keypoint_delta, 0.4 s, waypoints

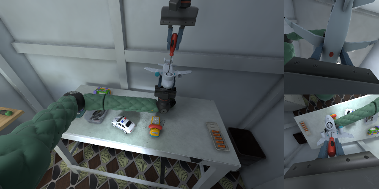R 119 138 462, 0 100 2, -98 0 19, 22. L 123 287 488, 0 -100 0, -99 0 16, 51. Base. Head 9 39. Camera 684, 0 64 77, 100 0 0

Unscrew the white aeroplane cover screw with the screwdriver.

R498500501469500489533499510 L500499500509501499490501502 B500500500
